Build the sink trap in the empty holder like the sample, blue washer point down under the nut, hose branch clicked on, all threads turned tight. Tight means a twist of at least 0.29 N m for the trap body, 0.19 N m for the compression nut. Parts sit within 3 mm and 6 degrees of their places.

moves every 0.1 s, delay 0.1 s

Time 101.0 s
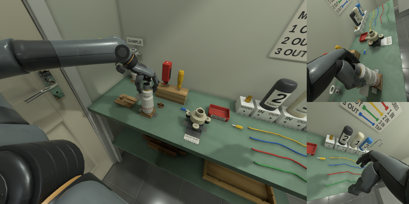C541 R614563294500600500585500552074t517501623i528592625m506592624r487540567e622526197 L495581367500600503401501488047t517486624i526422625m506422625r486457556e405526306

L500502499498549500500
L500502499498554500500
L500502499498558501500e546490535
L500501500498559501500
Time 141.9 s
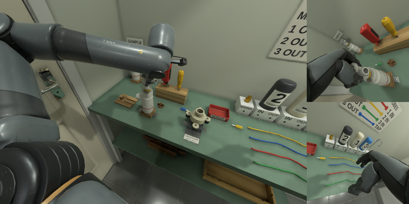C541 R614563294500600500585500552074t517501623i528592625m506592624r487540567e622527197 L496569368475597502514506401025t514475623i525433625m506433624r486457556e423518320

Lm500499500
L499507499498501500500t501501500i500498500m500498500
Lt501501499i500498500m500498499
Lt501504500i500496500m500495500r500501502
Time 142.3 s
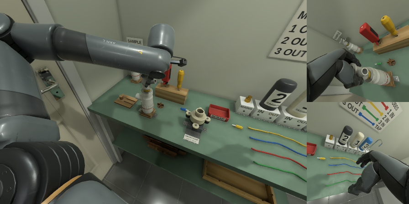C541 R614563294500600500585500552074t517501623i528592625m506592624r487540567e622526197 L496570367474597500513504401031t513478623i526429625m506431625r486457556e422518319

Lt503510500i501490499m500489500r500501505
Lt504515500i502484499m500486500r500503506
Lt503510501i501489500r500501507
Lt501504501i500496500m500495500r500500505
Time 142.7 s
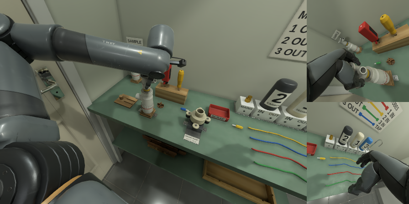C541 R614563294500600500585500552074t517501623i528592625m506592624r487540567e622526197 L496571367474597500513503401055t516489623i527417624m506419625r487460561e422519319

L500499500m500499500r500499506
L500491500t500498500i500502500r500500503
L500481501
L500472501500501499500
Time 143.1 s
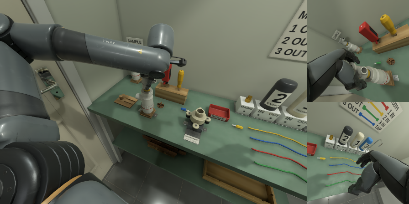C541 R614563294500600500585500552074t517501623i528592625m506592624r487540567e622526197 L496568367474597500513503401058t517490624i527416625m506416624r487459567e422518319

L498467500500503499500
L491469500500507498500
L482474500499512496500
L470483500498515494500
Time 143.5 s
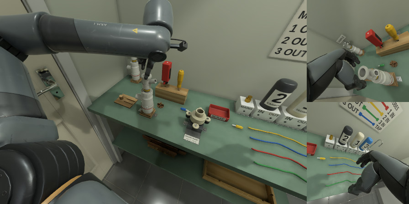C541 R614563294500600500585500552074t517501623i528592625m506592624r487540567e622526197 L493556367477597502505503400057t517490624i527417625m506416624r487459567e416518314

L460489500497518492500
L451492500496521491500
L446492500495523491500
L449493500496522492500e472532460
